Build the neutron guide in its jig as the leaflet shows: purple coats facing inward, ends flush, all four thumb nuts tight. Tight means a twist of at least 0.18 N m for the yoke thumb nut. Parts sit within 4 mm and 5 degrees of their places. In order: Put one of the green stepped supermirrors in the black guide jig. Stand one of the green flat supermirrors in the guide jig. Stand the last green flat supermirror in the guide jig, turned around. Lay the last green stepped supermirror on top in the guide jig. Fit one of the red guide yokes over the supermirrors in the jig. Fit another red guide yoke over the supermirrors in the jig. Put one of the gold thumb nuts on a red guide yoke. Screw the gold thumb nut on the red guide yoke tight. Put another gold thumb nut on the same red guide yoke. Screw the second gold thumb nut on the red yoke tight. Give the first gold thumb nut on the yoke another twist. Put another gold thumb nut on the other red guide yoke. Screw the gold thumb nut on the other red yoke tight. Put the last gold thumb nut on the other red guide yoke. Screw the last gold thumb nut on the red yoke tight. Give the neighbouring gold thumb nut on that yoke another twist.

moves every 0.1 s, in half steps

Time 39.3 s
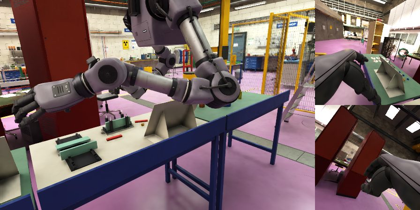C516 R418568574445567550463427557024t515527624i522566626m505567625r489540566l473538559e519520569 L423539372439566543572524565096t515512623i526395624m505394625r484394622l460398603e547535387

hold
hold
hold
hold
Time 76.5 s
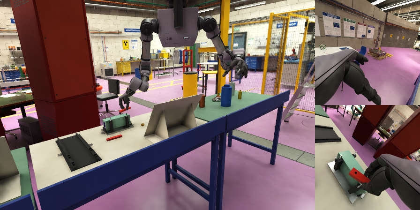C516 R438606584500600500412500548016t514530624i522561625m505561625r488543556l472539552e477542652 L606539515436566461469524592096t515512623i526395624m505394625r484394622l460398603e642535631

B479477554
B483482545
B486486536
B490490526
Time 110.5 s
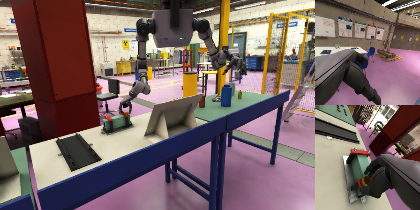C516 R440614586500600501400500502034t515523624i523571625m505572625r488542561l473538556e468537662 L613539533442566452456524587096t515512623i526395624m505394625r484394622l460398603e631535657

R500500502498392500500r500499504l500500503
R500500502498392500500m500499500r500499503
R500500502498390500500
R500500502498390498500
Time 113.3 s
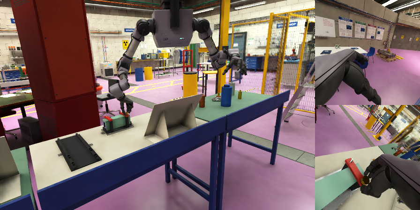C516 R440614586501600499543500590028t515525624i522568625m505568625r489540566l473538559e434534636 L613539533442566452456524587096t515512623i526395624m505394625r484394622l460398603e631535657

R500500500502482504500t500504500i499494500m500495500
R500500500502490502500t500504500i499494500m500495500
Rt500499500i500496500m500495500
R498500500t500501500m500499500
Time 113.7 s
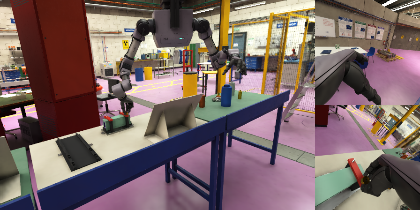C516 R440614587500600500535500594022t515526624i522563626m505562626r489540566l473538559e438536635 L613539533442566452456524587096t515512623i526395624m505394625r484394622l460398603e631535657

Rt501516496i499492497m500494497r500500499l500500499
Rt503529490i499486495m500489494r500500497l500500497
R500500498500514500500t504536484i498481492m500484492
R500500500500538500500t504535485r500500497l500500498
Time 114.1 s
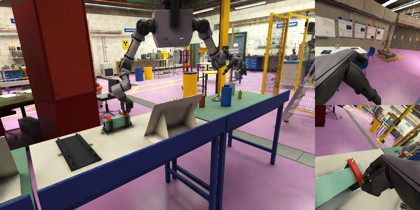C516 R440614586500600500541500591018t515530624i522562625m505562625r489540563l473538557e437536635 L613539533442566452456524587096t515512623i526395624m505394625r484394622l460398603e631535657

R500500500498568500500i498480492m500483492r500500497l500500498
R502500500498592500500l500500498
R502500500498608498500r500500497l500500498
R502500498498612498500
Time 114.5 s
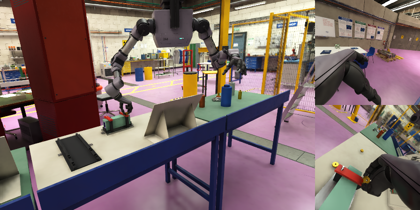C516 R440614587499600500588501547017t514529624i522561625m505562625r489540559l473538554e422524638 L613539533442566452456524587096t515512623i526395624m505394625r484394622l460398603e631535657

R502500498498614498500t505535485r500501497l500501498
R502500498498612498500
R502500498498614498500
R500500498498612500500r500501499l500501498
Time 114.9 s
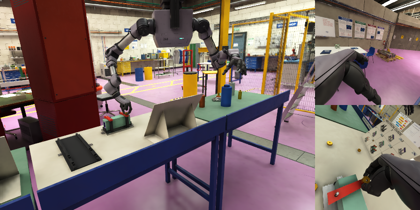C516 R440614587499600500595501469017t514529624i522561625m505562625r488541557l473539552e411509645 L613539533442566452456524587096t515512623i526395624m505394625r484394622l460398603e631535657

R500500498498604500500
R500500498498590500500
R500500498498580500500
R500500498498576500500
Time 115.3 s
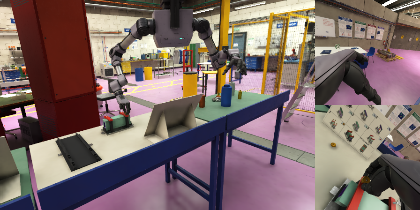C516 R440614586500600501558501419017t514529624i522561625m505562625r488542557l472540551e416507659 L613539533442566452456524587096t515512623i526395624m505394625r484394622l460398603e631535657

R498500498498570500500
R498500498498566502500
R498500498498566502500
R500500498498564502500
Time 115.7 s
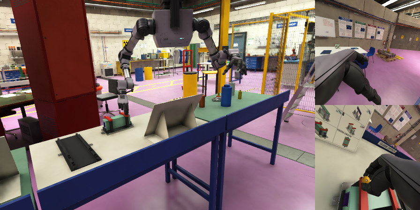C516 R440614586500600500515500401017t514529624i522561625m505562625r488542557l472540551e431513671 L613539533442566452456524587096t515512623i526395624m505394625r484394622l460398603e631535657

R500500498498564502500t506535484r500501499l500501500
R500500498498562500500
R500500498498576500500
R498500498500594500500
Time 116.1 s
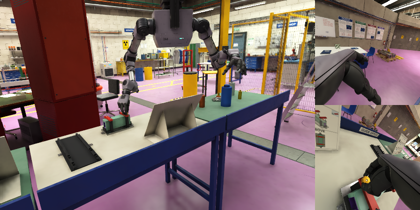C516 R440614586500600500466500406017t515529624i522561625m505562625r488543556l472540551e443518675 L613539533442566452456524587096t515512623i526395624m505394625r484394622l460398603e631535657

R498500498500608500500
R498498498500612500500
R498498498500614502500
R498500498500612502500
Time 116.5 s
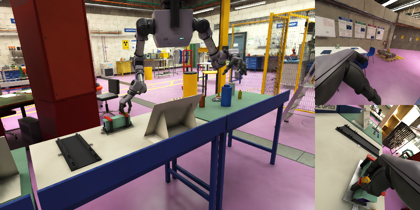C516 R440614586500600499409500458017t515529624i522561625m505562625r488543556l472540551e461529672 L613539533442566452456524587096t515512623i526395624m505394625r484394622l460398603e631535657

R498500498500614500500
R498498500502612500500
R500498500502614500500
R500500500502614500500
